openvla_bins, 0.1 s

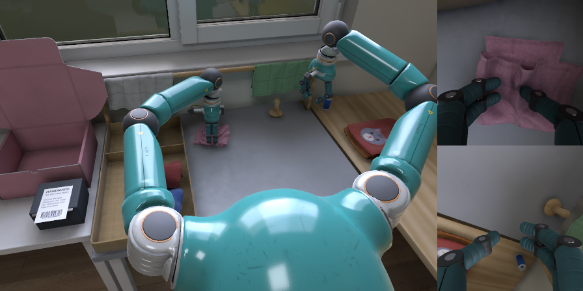R 325 -168 1034, -2 63 78, -65 -60 47, 26, tips 0 -22 146, 12 21 146, -12 21 147. L -23 -34 1114, 0 76 65, 0 -65 76, 25, tips 0 22 144, 12 -20 145, -12 -20 145. Base. Camera 721, 0 -76 -65

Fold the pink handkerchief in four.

128 128 128 128 128 128 53 128 128 128 128 128 128 128 128 128 128 128 129 128 128 128 68 128 132 128 128 124 128 128 124 128 128 128 128
